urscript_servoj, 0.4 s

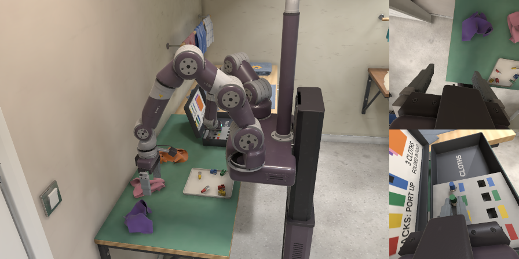R joints 41 53 64 50 57 -41 -13, 328 -588 65, 3 -76 -65, -100 -3 -1, 15. L joints 14 20 16 115 0 29 -14, 391 267 291, 0 0 -100, 0 -100 0, 94. Torso joints 904. Base. Camera -45 1204 1040, 24 -85 -47, -97 -24 -6
servoj([0.7226, 0.9333, 1.1154, 0.8664, 0.9900, -0.7190, -0.2354]) # right
rq_move(214) # right
servoj([0.2363, 0.3550, 0.2718, 2.0048, 0.0010, 0.5107, -0.2372]) # left
rq_move(0) # left
set_torso([0.904])
set_base([0.000, 0.000, 0.0000])

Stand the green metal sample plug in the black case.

servoj([0.7219, 0.9405, 1.1164, 0.8615, 0.9860, -0.7204, -0.2304]) # right
rq_move(232) # right
